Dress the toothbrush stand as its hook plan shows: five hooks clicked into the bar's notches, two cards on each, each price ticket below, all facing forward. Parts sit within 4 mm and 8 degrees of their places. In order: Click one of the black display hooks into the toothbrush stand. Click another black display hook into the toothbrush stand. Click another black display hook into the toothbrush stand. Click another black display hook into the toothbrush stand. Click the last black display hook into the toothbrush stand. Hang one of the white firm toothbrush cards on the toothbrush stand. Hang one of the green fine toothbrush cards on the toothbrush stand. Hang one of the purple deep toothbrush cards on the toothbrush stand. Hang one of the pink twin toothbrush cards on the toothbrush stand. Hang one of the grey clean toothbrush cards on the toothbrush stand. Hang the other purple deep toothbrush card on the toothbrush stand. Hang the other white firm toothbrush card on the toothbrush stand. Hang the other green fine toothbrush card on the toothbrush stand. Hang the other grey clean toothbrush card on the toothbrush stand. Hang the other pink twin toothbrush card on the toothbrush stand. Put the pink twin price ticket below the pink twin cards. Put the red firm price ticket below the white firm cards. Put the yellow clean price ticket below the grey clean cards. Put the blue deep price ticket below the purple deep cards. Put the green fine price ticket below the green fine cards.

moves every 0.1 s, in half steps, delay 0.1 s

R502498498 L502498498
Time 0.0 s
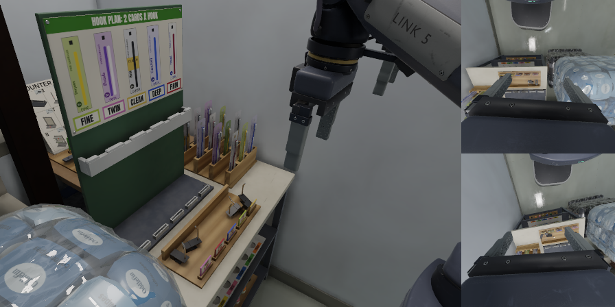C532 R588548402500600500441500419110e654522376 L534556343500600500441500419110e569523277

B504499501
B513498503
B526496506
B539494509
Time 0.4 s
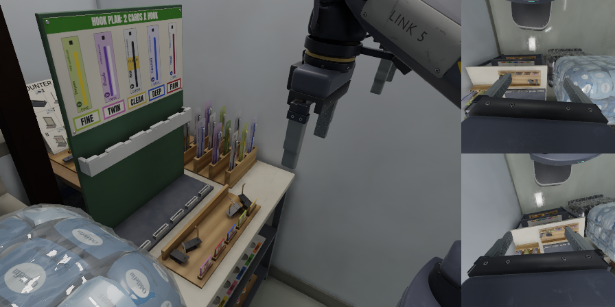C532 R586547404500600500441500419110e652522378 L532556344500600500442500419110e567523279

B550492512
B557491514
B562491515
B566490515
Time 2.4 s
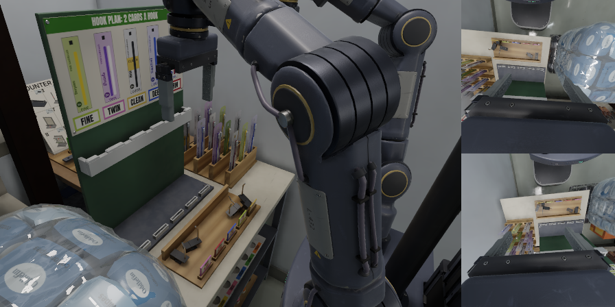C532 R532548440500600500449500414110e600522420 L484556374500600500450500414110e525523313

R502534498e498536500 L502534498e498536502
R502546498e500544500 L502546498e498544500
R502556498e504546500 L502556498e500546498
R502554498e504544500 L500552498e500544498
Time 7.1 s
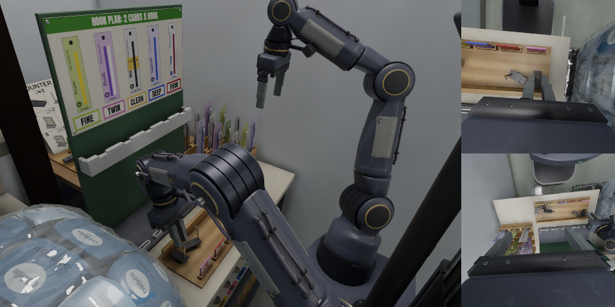C532 R532575440500600500449500414110e600549420 L478659380529594482449500414014e503567335

L515544491
L513534493
L508518497
L504506496500500500486
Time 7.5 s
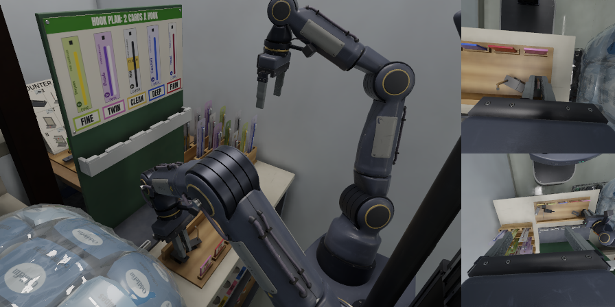C532 R532575440500600500449500414110e600549420 L481667378530594482449500414014e501569336

hold
hold
hold
hold
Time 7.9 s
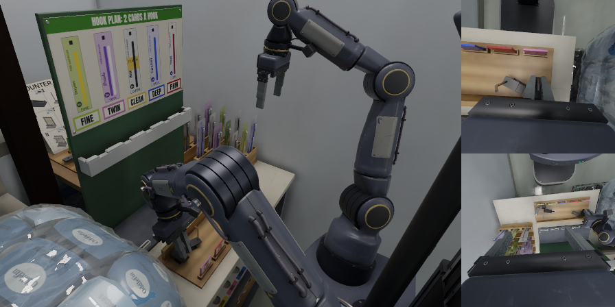C532 R532575440500600500449500414110e600549420 L481668378530594482449500414004e501569336

hold
L500494500
L500478500
L500458498
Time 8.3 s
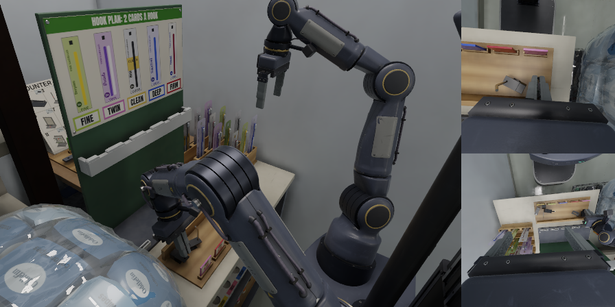C532 R532575440500600500449500414110e600549420 L481667378530594482449500414004e501569336

L500432498
L498412500504500504500
L483400504510500517500
L469402509519500532500
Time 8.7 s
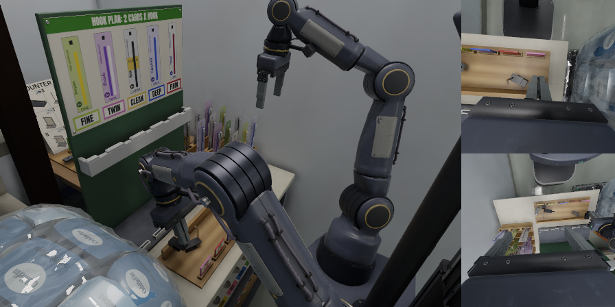C532 R532575440500600500449500414110e600549420 L480652379528595484449501414004e505564332

L454412514526500545500
L446422517531498553500
L440426518534498560500
L440428518536500560500
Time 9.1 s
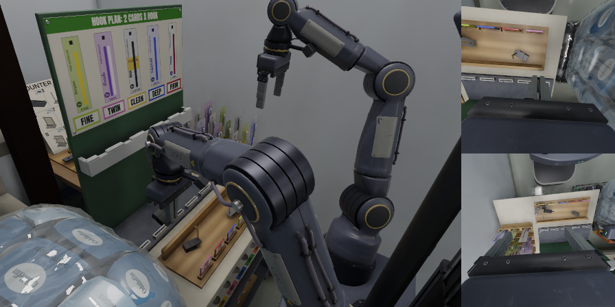C532 R532575440500600500449500414110e600549420 L470635382495600503449500414004e516555321

L440426518536500560500
L440424518536500560500
L440424516534500560500
L442422516536500560500
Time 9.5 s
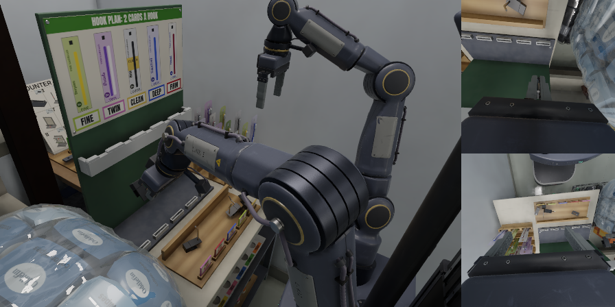C532 R532575439500600500449500414110e600549420 L457620386454585527449500414004e526550308

L450426515533500553500
L456432514529500549500
L458442514526498543500
L456456518523500536500
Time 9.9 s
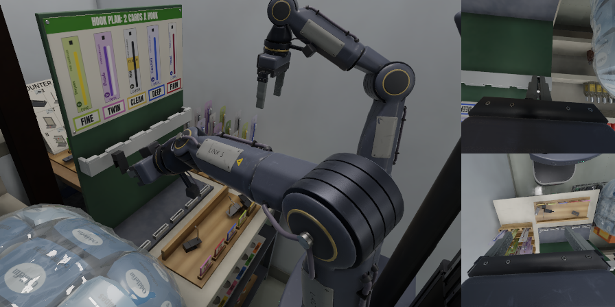C532 R532575439500600500449500414110e600549420 L446605389427554542450500414004e531549303

L454466520517500530500
L456478522514500521500e498500544
L464494521507500511500
L474504516
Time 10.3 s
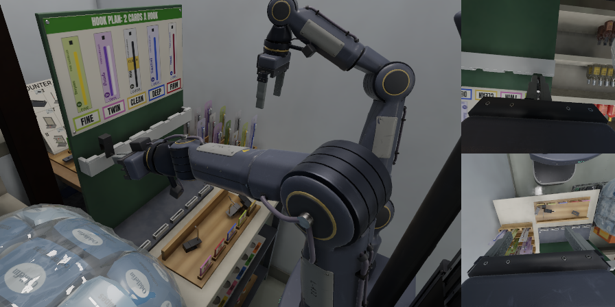C532 R532575440500600500449500414110e600549420 L437600393419535547450501414004e532548309

hold
L498498500
hold
hold
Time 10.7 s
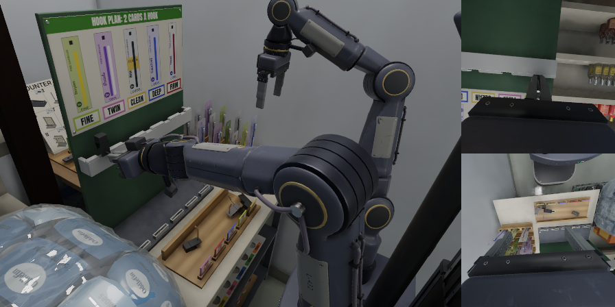C532 R532575439500600500449500414110e600549420 L434600394419535547450500414004e530549313

hold
L496508502502498502500
L492518503
L494524501502498500500
L500524500
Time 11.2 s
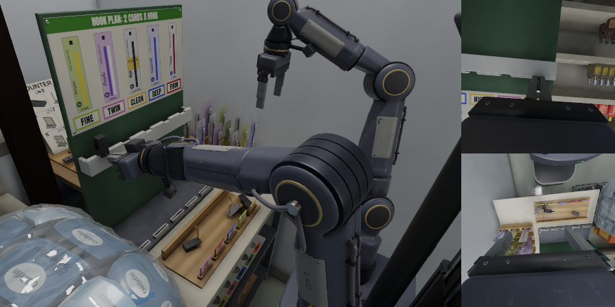C532 R532575440500600500449500414110e600549420 L433602395418534547450500413004e529549315

L500524498
L500524500
L500522498
L500520498
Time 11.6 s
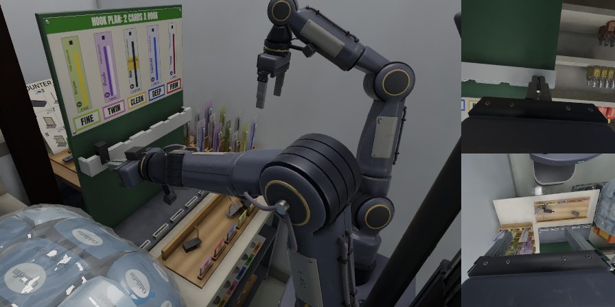C532 R532575439500600500449500414110e600549420 L433607395418534547451501413004e526550315

L500518500
L500514500
hold
L500508498
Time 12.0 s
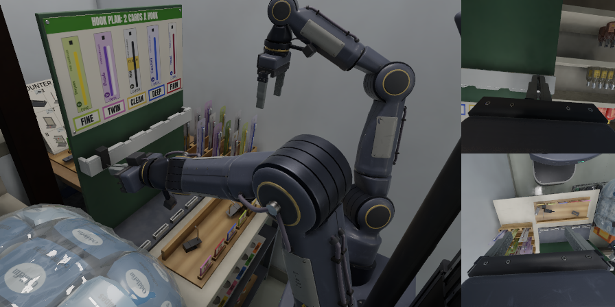C532 R532575439500600500449500414110e600549420 L433611395418533547451501413004e524551316

hold
hold
hold
L500502498
L500496498
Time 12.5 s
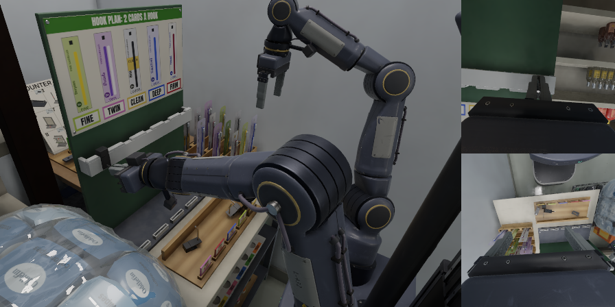C532 R532575440500600500449500414110e600549420 L433611395418534547451501413004e524551316

hold
hold
hold
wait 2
R498516496500512502460 L500496498500500500514
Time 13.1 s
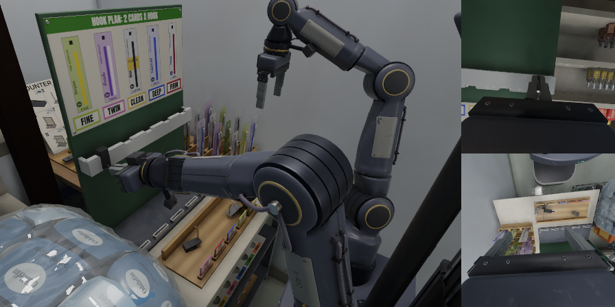C532 R532575440500600500449500414110e600549420 L433611395418534546451501413004e525551316

R495536491499526506460 L502496498500500500513
R491560485497542508460 L511492493
R488580481497556512500 L524486484
R484594478495566514500 L541482476
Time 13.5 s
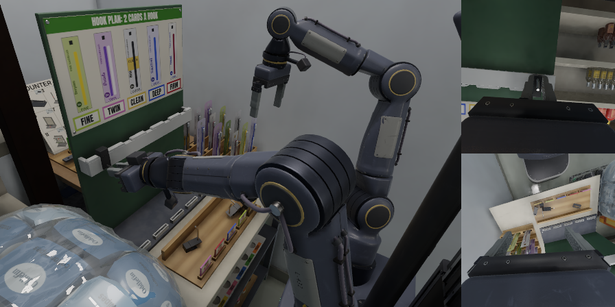C532 R530585438496600499431497427106e604549420 L434610394418534546451501413018e525551315

R482598478492570515460 L553478469e535488455
R482604476488572515460 L560476466e538490445
R482602476486570515460 L557476467
R482604478484572515460 L545482474
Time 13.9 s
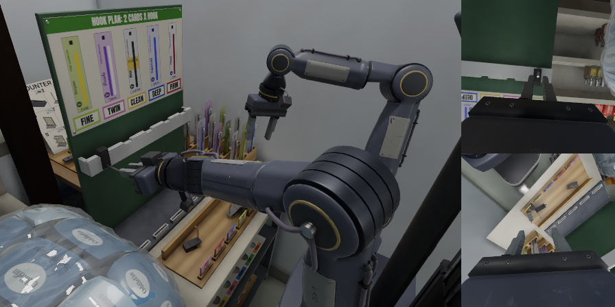C532 R526606433486599498406485469049e611550421 L445605388418534546451501413017e532548306

R480602478484574515473 L530486483
R480602478483572514500 L515494491
R482602478481570514500
R482602478479570514500
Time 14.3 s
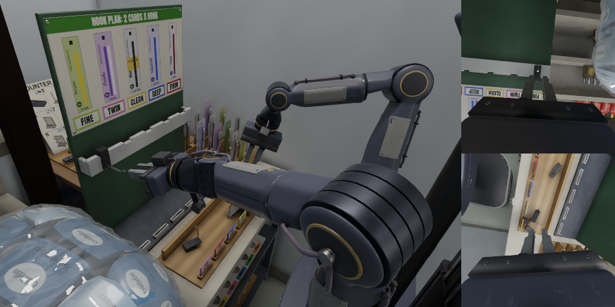C532 R522627429475597496406476522014e612550421 L450603385418534546451501413017e535548298

R482600480479566512500
R479594484483550508500
R477588488487532507500
R481564492494516503500
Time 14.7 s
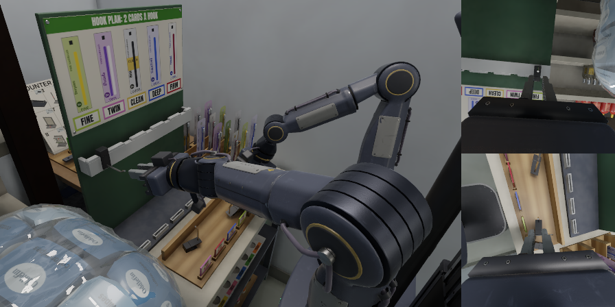C532 R518648425466594495425476562014e604549421 L450603385418534546451501413017e535548298

R486540497
R494520497
R498506500
hold
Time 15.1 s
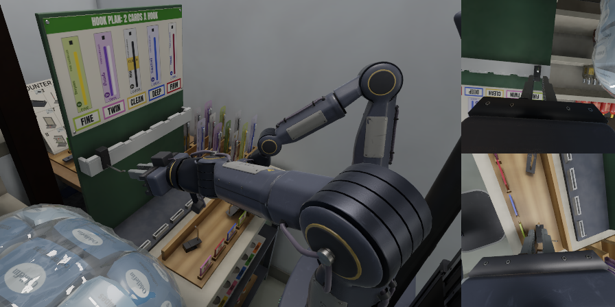C532 R515656424465594495428477565014e595550421 L450603385418534546451501413017e535548298

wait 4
R502498498
hold
hold
hold
R494510497500500502500
R486524497502502504500
R480542496
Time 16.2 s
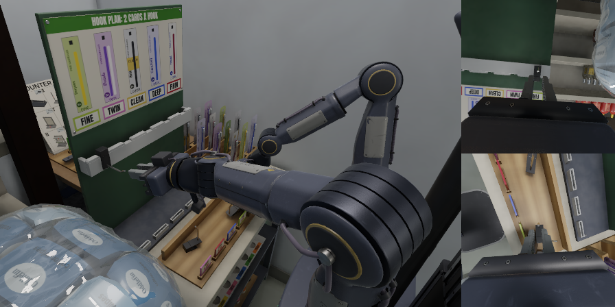C532 R515657424465593495428476565014e594550421 L450603385418534546451501413017e535548298

R480550496
R482546498
R486534499
R492518499
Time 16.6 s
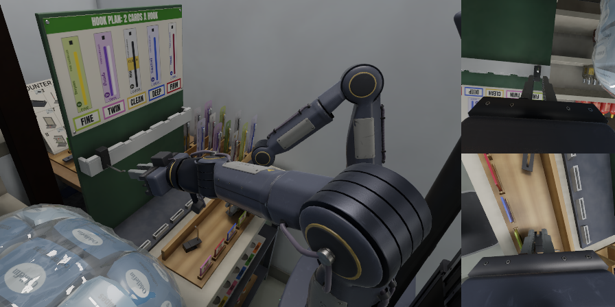C532 R511666423464593496429475565014e583552421 L450603385418534546451501413017e535548298

R498506498500500502486
hold
hold
hold
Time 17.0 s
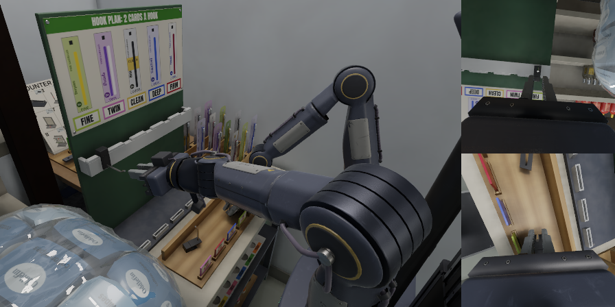C532 R509669423463593496429475566014e580553422 L450603385418534546451501413017e535548298

hold
hold
R502496500
R502480500
R502458500
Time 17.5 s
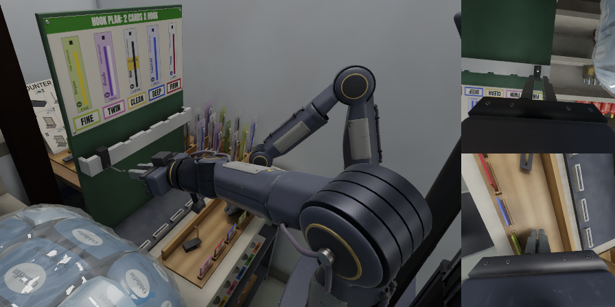C532 R509668423463593496429475566004e580553422 L450603385418534546451501413017e535548298

R502430500
R500412502504496500500
R491400513514482505500
R481400526525466511500
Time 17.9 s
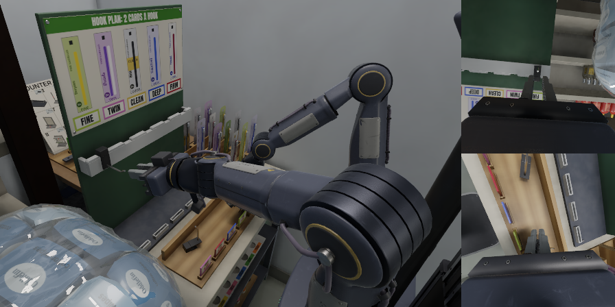C532 R509656424463593496428474565004e590550420 L450603385418534546451501413017e535548298

R470408541539452514500
R463416549551442515500
R459422552557438514500
R458420556561436512500
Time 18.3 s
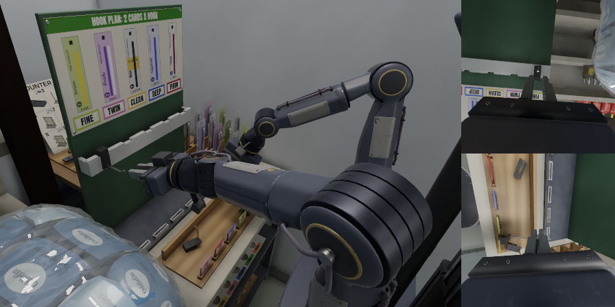C532 R504637431454589506416455530004e600549420 L450603385418534546451501413017e535548298

R460420556565438510500
R460422556568440507500
R460422554568446503500
R460422554570448501500
